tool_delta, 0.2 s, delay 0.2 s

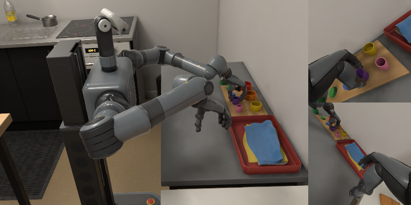R 163 650 907, -1 100 0, 95 1 32, 79, tips 16 -1 124, 28 95 125, 6 95 124, -17 95 121. L 364 785 1314, 0 100 0, -99 0 -10, 30, tips 16 -20 124, 25 -66 125, 6 -66 125, -14 -43 57. Base. Camera 829, -3 51 86, 100 7 0

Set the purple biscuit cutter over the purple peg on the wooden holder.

R500500500500500500501t500501500i500500500m500500500r500500500 L500500500500500500513t500507500i501489500m500489500r500501503 B500500500
